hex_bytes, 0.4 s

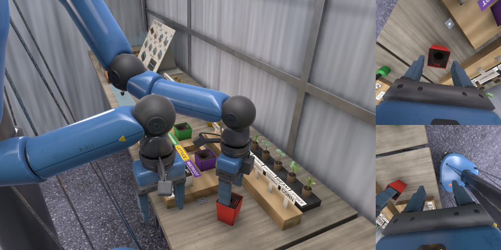R -60 455 431, 0 100 0, -92 0 -40, 67. L 104 505 535, -1 100 1, 51 0 86, 67. Base. Camera 1457, -1 50 86, 100 1 0

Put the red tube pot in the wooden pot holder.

8008008008008008004A97EF808840800800800490800800800
